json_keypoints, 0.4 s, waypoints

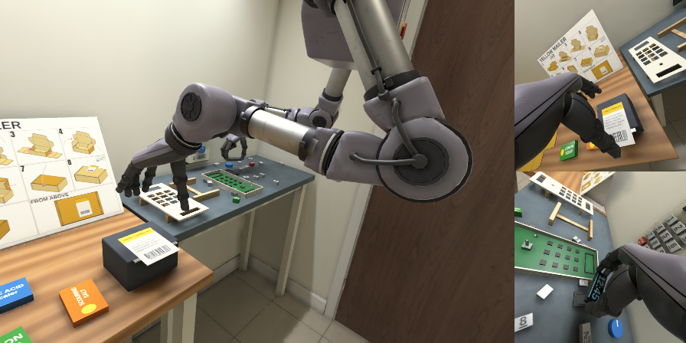R 464 -360 88, 0 0 -100, 60 80 0, 62, tips 15 8 124, 24 85 125, 5 85 125, -12 42 56, -28 39 51. L 260 300 188, 0 0 -100, -100 0 0, 96, tips 15 12 123, 26 -105 124, 5 -106 125, -16 -106 122, -40 -102 103. Base. Camera -111 688 443, 38 -87 -32, -89 -43 13
{"right": {"points": [464.2, -359.9, 207.6, 439.4, -392.8, 87.7, 488.5, -327.3, 87.5], "thumb": [14.8, 8.2, 124.3], "index": [24.0, 84.9, 125.4], "middle": [5.0, 85.1, 125.1], "ring": [-11.7, 42.2, 55.6], "little": [-27.5, 39.2, 51.3]}, "left": {"points": [259.7, 299.6, 307.9, 201.6, 299.6, 187.9, 317.6, 299.6, 187.8], "thumb": [15.0, 12.0, 123.1], "index": [25.9, -105.4, 124.4], "middle": [5.0, -106.2, 125.3], "ring": [-16.1, -106.3, 121.7], "little": [-39.7, -102.0, 103.2]}, "base": [0.0, 0.0, 0.000]}

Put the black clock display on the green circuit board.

{"right": {"points": [492.8, -289.2, 171.6, 482.6, -321.1, 51.6, 502.5, -257.0, 51.6], "thumb": [15.6, 17.2, 124.1], "index": [24.0, 79.3, 125.3], "middle": [5.0, 81.6, 125.3], "ring": [-11.7, 43.2, 55.6], "little": [-27.4, 39.7, 50.8]}, "left": {"points": [260.0, 299.8, 308.0, 202.0, 299.9, 188.0, 318.0, 299.9, 188.0]}, "base": [0.2, 0.0, 0.000]}
